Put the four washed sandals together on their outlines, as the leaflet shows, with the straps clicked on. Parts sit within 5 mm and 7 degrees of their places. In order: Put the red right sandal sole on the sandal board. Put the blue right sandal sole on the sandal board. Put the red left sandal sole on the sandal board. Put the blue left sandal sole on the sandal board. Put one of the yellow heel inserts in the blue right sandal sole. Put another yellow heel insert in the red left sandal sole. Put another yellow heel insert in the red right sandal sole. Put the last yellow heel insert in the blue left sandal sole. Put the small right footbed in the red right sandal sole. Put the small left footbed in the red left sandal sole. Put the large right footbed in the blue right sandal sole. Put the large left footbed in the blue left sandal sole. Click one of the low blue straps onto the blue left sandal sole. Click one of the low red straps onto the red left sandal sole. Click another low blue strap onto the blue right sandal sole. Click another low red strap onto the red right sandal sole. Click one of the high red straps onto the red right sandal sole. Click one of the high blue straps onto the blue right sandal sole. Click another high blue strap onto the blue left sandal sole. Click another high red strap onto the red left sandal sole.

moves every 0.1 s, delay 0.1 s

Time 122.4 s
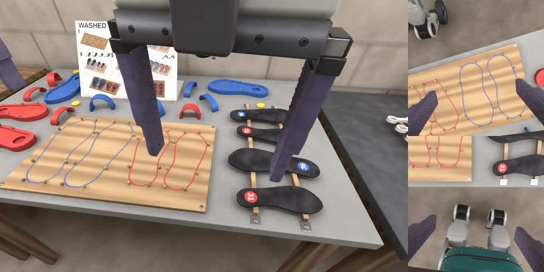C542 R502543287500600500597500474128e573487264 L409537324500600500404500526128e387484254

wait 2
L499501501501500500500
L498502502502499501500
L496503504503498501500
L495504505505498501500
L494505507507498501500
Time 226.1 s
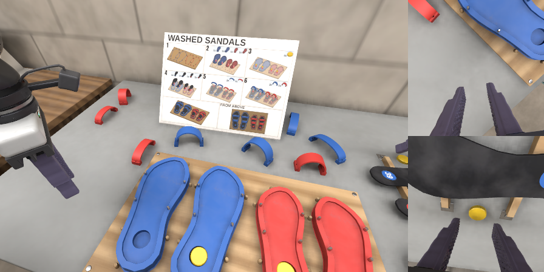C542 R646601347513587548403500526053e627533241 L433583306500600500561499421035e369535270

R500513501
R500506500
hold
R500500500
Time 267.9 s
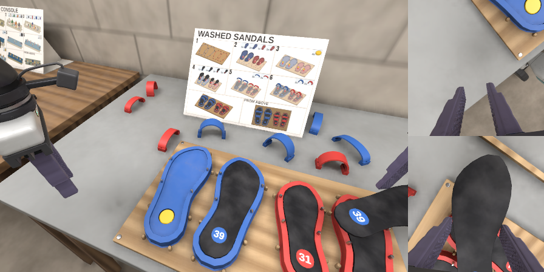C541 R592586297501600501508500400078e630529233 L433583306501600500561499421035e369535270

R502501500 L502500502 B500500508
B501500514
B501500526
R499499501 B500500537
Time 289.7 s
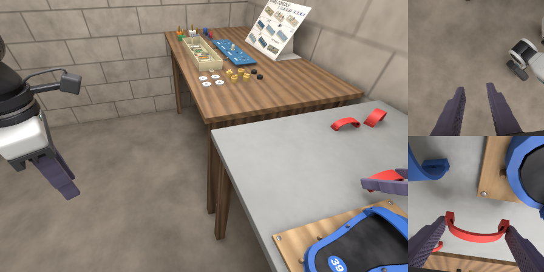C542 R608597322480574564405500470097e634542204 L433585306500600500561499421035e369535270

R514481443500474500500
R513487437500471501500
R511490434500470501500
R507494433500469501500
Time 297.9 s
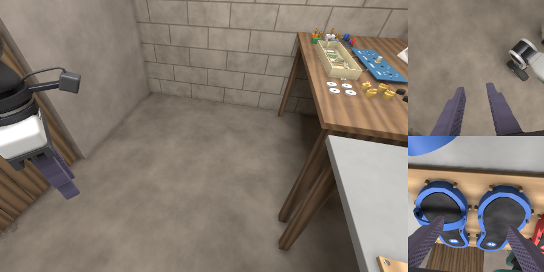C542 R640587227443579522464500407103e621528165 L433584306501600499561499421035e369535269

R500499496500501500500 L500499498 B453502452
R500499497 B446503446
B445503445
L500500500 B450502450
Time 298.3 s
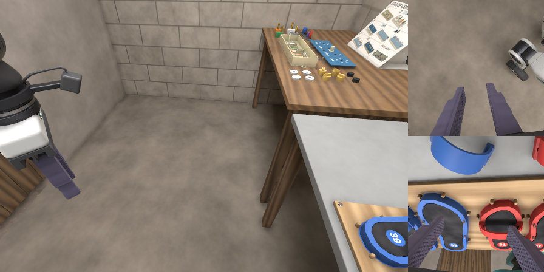C542 R640587226443579522463500407103e622528170 L433584306500600499561499421035e369535270

B460501459
B474501473
B490501488
R500500504 L499501501
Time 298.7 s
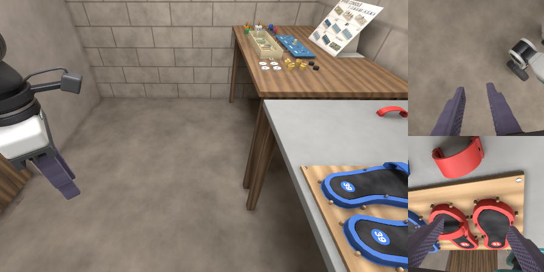C541 R640587227443579523463500407103e620528165 L433584306500600500561500421035e369535271

hold
hold
R500500498
hold
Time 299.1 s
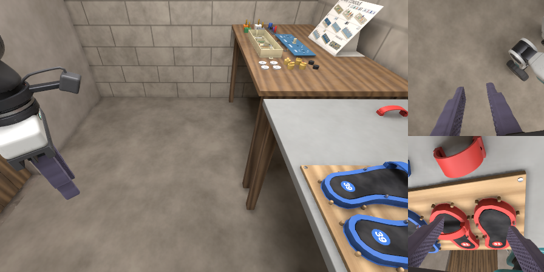C542 R640587227443579522463500407103e620528164 L433584306500600500561499421035e369535270

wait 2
L500500500500500500540
L500500500500500500540
L500500500500500500540
L500500500500500500540
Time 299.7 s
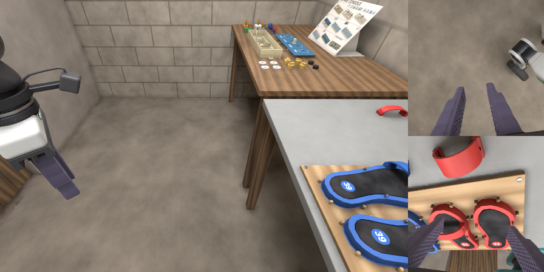C542 R640587227443579522463500407103e620528164 L433584306500600500561499421043e369535270

L500500500500500500540
L500500500500500500540
L500500500500500500540
L500500500500500500540
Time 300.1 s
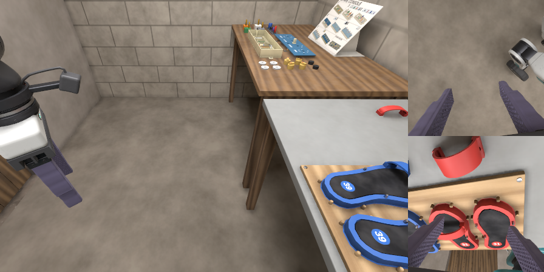C542 R640587227443579522463500407103e620528164 L433584306500600500561499421075e369535270

L500500500500500500540
L500500500500500500529
hold
hold
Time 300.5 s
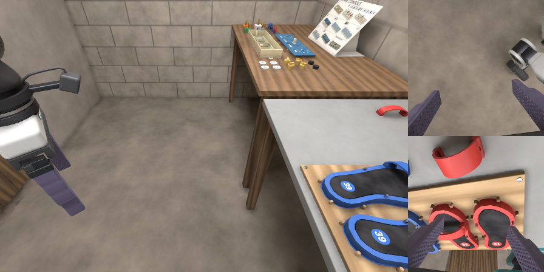C542 R640587227443579522463500407103e620528164 L433584306500600500561499421127e369535270

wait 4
B502500496
B508500484
B516500468
R501501500 B523499452
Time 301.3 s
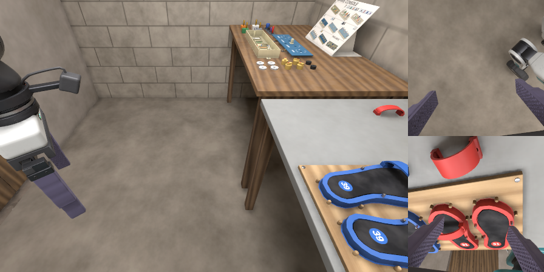C541 R640587227443579522463500407103e620528164 L433584306501600500561499421128e369535270

L501500501 B529498441
R501500499 B532498435
L501500501 B532498433
B530498436
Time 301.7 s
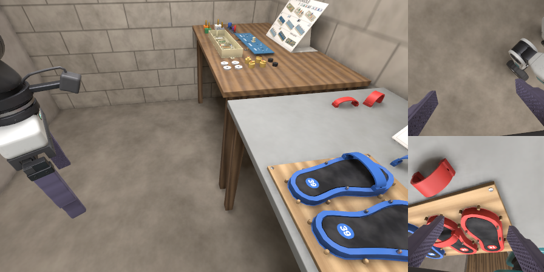C542 R640587226443579522463500407103e620528164 L433584306500600500561499421128e369535270

B527499444
B521499457
R499500500 B513499472
R499500500 B505500488
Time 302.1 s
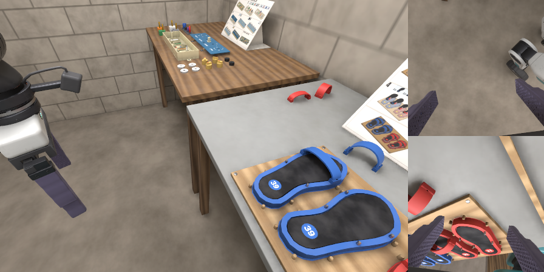C542 R640587226443579522463500407103e620528164 L433584306500600499561499421128e369534270

L499500498 B500500496
R499499501 B499500494
B500500487
B500500480
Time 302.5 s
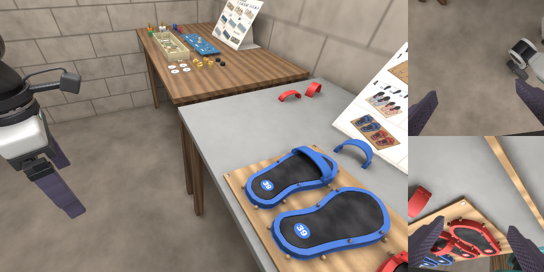C542 R640586227443579522463500407103e620528164 L433584306500600500561499421128e369535270

R500500499 B500500475
B500500470
B501500465
L501500501 B500500459
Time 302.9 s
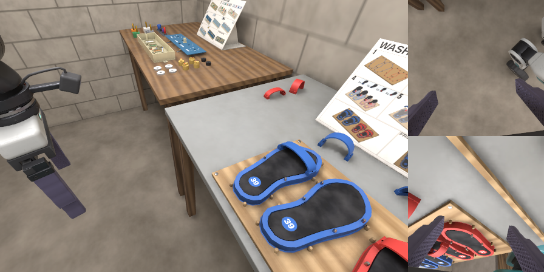C542 R640586227443579522463500407103e620528164 L433584306500600500561499421128e369535270

B500500454
B500500450
B500500446
R500500500 B500500442
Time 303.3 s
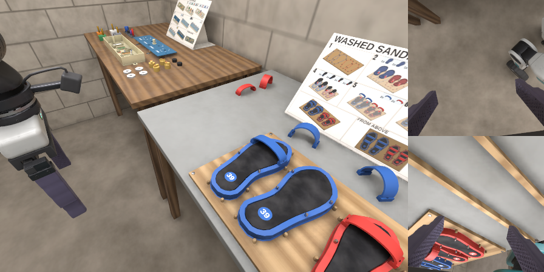C542 R640587227443579522463500407103e620528164 L433584306500600500561499421128e369535270

B500500437
R500500499 B500500433
B500500430
B500500428
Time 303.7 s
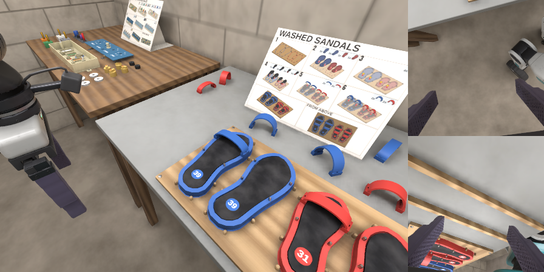C542 R640586226443579522463500407103e620528164 L433584306500600499561499421128e369535270

B500500425
B500500422
B500500420
B500500418
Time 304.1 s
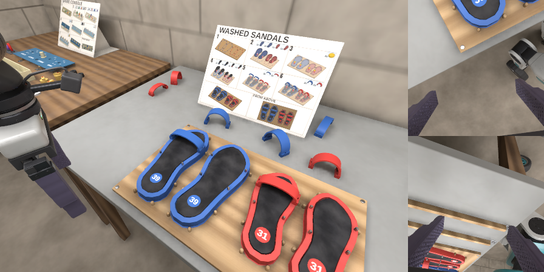C542 R640586226443579523463500407103e620528164 L433584306500600499561499421128e369535270

B500500416
B500500415
B500500415
B500500415
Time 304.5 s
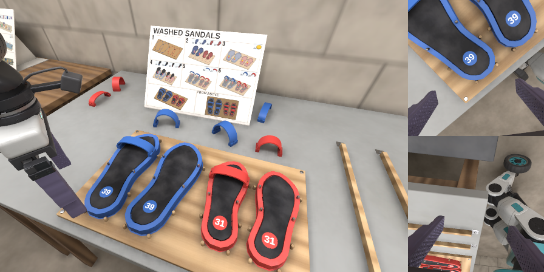C542 R640586226443579523463500407103e620528164 L433584306500600499561499421128e369534270

B500500415
B500500416
B500500416
B500500417
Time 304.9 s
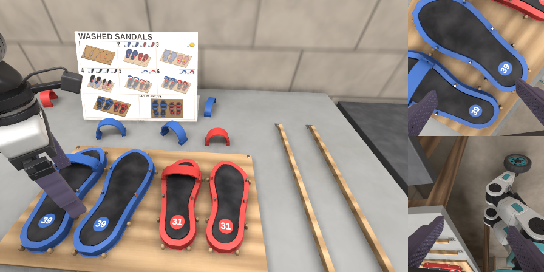C542 R640587226443579523463500407103e620528164 L433584306500600499561499421128e369534270

B500500419
B500500421
B500500423
B500500426
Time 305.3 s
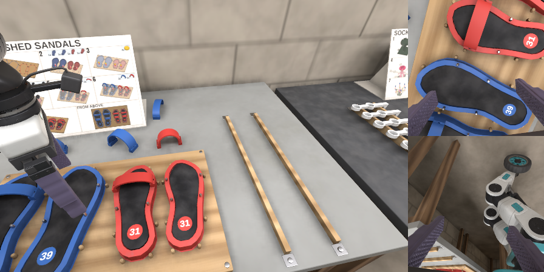C542 R640586226443579523463500407103e620528164 L433584306500600499561499421128e369534270

B500500429
B500500432
B500500436
B500500440
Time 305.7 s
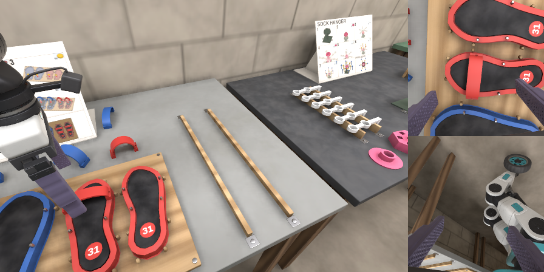C542 R640586226443579523463500407103e620528164 L433584306500600499561499421128e369534270

B500500443
B500500447
B500500452
B500500458
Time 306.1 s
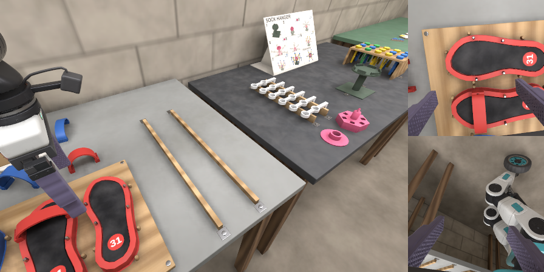C542 R640587226443579523463500407103e620528164 L433584306500600499561499421128e369534270

R500500501 B500500463
B500500468
B500500472
B500500478
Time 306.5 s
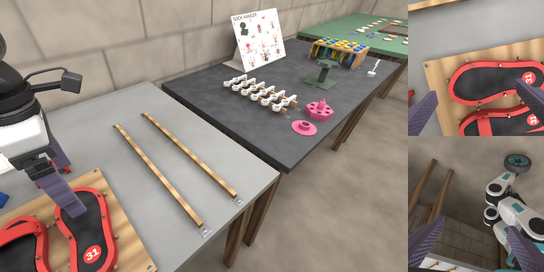C542 R640587227443579523463500407103e620528164 L433584306500600499561499421128e369534270

B500500484
R500500501 L499500499 B500500489
hold
hold
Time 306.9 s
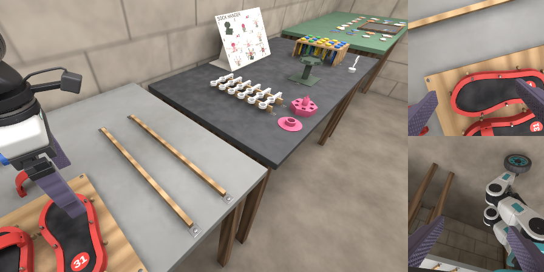C542 R640587227443579523463500407103e620528164 L433584306500600500561499421128e369535270

hold
hold
L490501506499500501500
L478502514499500502500
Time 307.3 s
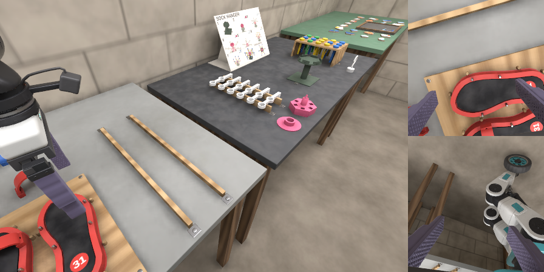C542 R640587227443579522463500407103e620528164 L433584306500600500561499421128e369535270

L465503522498500502500
L456504528498500503500
L451505531498500504500
L449505532498500505500
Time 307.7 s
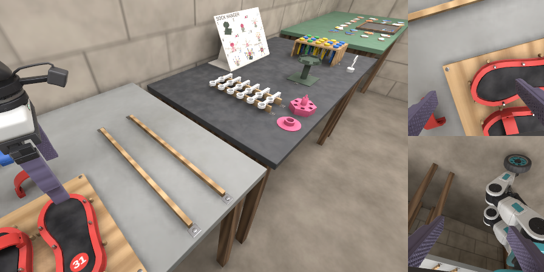C542 R640587227443579522463500407103e620528164 L419586314498600497561499421128e368536266

L448505532498500505500
L449504533498500505500
L449504533498500505500
L449505533498500505500
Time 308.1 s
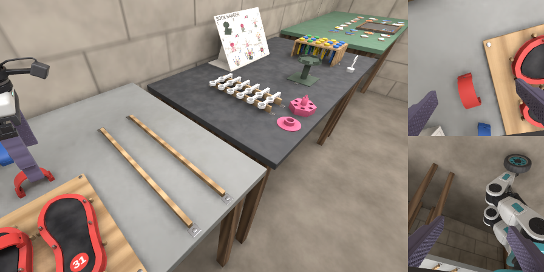C542 R640587227443579522463500407103e620528164 L397588328492599492561499421128e368536268

L449505533498500505500
L449504533498501505500e513494522
L450504533498501505500e516492526
L451503532499500505500e520493531
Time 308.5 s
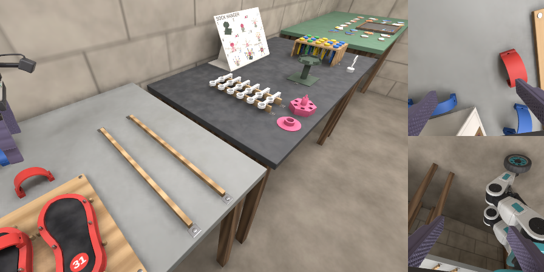C542 R640587227443579522463500407103e620528164 L374590342487598487561498421128e373535277

L457504528499500505500e523494532
L465502524499501504500
L476501517500501504500
L486501511
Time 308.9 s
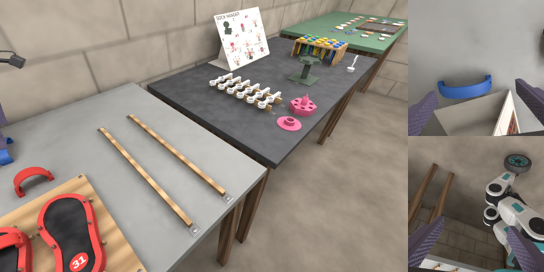C542 R640586227443579522463500407103e620528164 L356591353482597484561498421128e383532291

L493500506
hold
hold
hold
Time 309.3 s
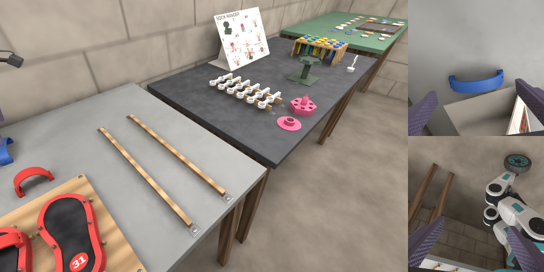C542 R640586227443579522463500407103e620528164 L352591356480597484561500421128e387532295

L495508496500501500500
L491516491500502501500
L492519492
L495517496500501500500
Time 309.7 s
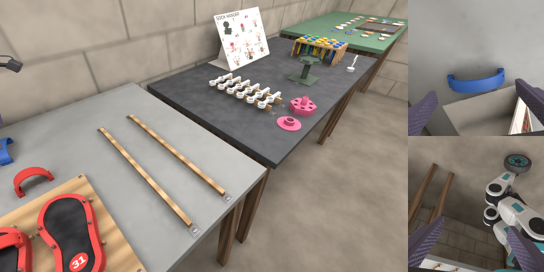C542 R640586227443579522463500407103e620528164 L350595354479597485560500420128e384533292

L498515499
L499515499
L500515499
L500515499
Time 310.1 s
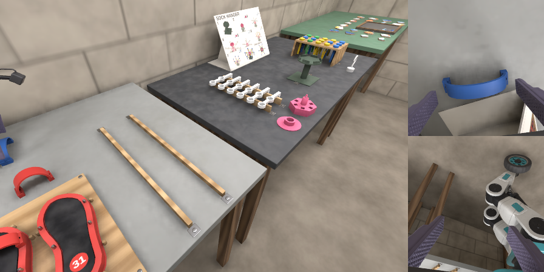C542 R640586227443579522463500407103e620528164 L348602353479596485559500419128e382536291

L500513500
L500511500
L500506501
hold
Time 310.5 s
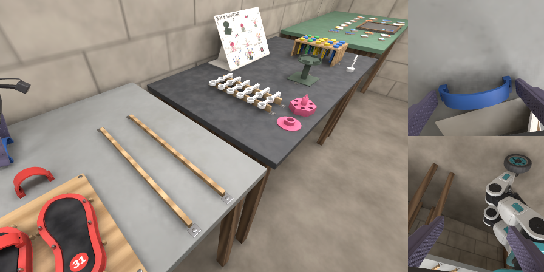C542 R640586227443579522463500407103e620528164 L348607353479596485559500419128e382538291

L500500500
hold
L500500500500500500460
L500500500500500500460
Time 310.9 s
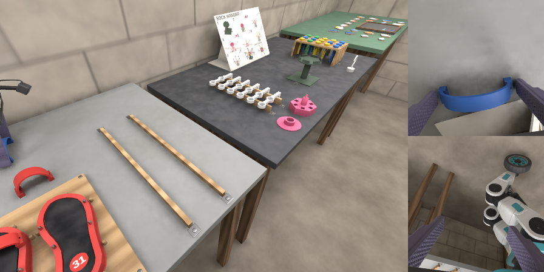C542 R640586227443579522463500407103e620528164 L348608353479597485559500419128e382538291

L500500500500500500460
hold
L500500500500500500460
L500499500500500500490
L500498500500500500490
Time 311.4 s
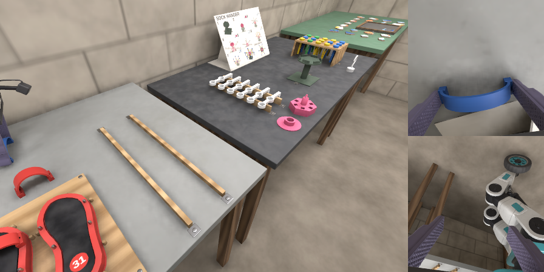C542 R640586227443579522463500407103e620528164 L348608353479597485559500419115e382538291

L500488500500500500490
L500477500
L502470502
L505469504500499500500
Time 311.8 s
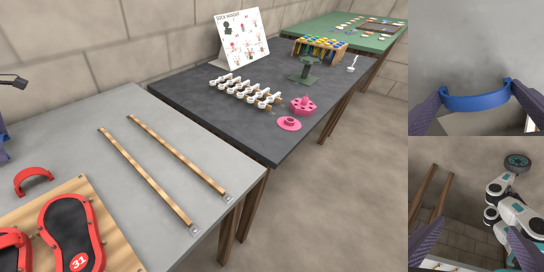C542 R640586227443579522463500407103e620528164 L348603353479597485559500419115e382536291

L508474507500498500500
L509482508499498500500
L506491505
L502498502
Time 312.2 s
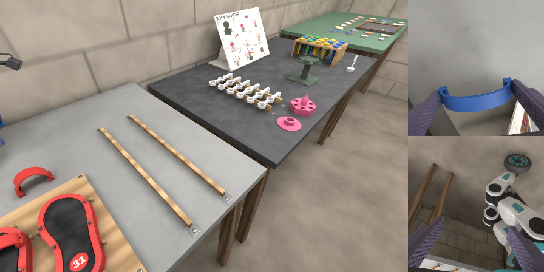C542 R640586227443579522463500407103e620528164 L351592356480597484561500421115e386532294

hold
hold
L513499497500497500500
L527498493500493500500
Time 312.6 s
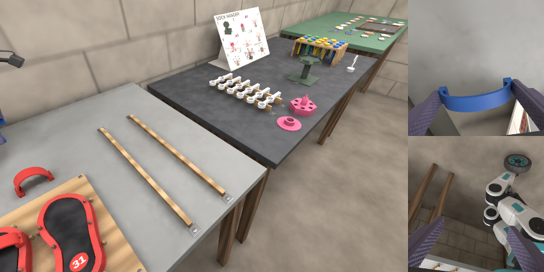C542 R640586227443579522463500407103e620528164 L352591356480597484562500421115e387532295

L542497488500490500500
L553496485500487499500
L559495483500486499500
L561495483499486499500
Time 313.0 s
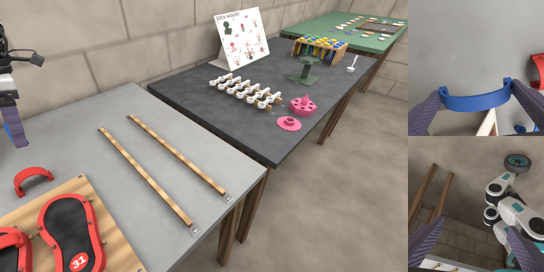C542 R640586227443579522463500407103e620528164 L372590351481597482573501432115e381533289

L562496483499485499500
L562496483499485498500e503496503
L561495483499485498500e505497506
L561495484499485499500e508498509
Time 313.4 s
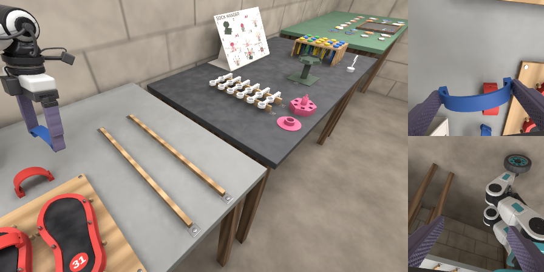C542 R640586227443579522463500407103e620528164 L398588344486597478586501449115e381533288

L562496484499486499500
L562496484500486499500
L562496484500485499500
L562496484499485499500
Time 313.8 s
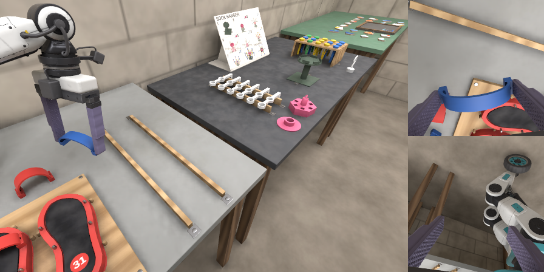C542 R640587227443579522463500407103e620528164 L425586337491597476595501469115e385532293

L562495484499485499500e520494517
L561495484499486499500
L553495486500488499500
L544497489500490499500
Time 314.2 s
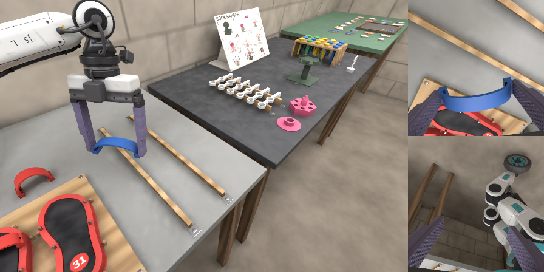C542 R640587227443579522463500407103e620528164 L451584330497597474600501490115e393530300

L531498492500493499500
L518499495499496499500
L508499498499498499500
L502500500500499500500
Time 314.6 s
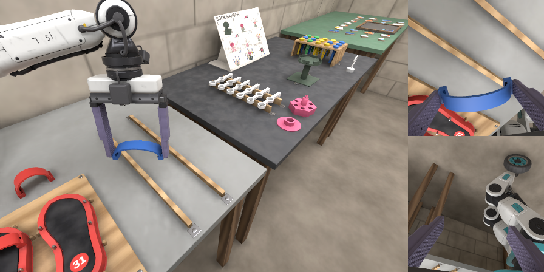C542 R640587227443579522463500407103e620528164 L462583327500596474600500499115e399529305

hold
L500500500
hold
B494500499
B483500497
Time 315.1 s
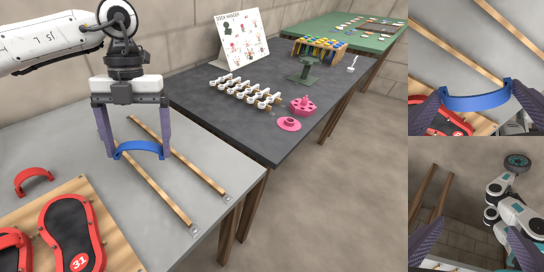C542 R640587227443579522463500407103e620528164 L462583327500597474600500500115e400529305

B471500494
B460500492
B451501490
B444501489
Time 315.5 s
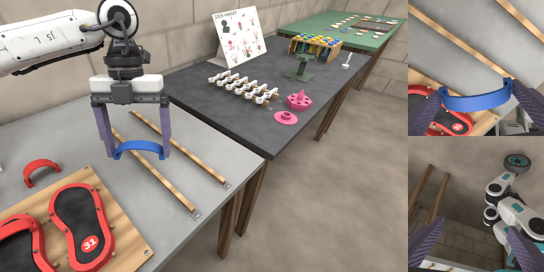C542 R640587227443579522463500407103e620528164 L462583327500596474600500500115e400529305

B439501488
B436500488
B436500488
B438501488
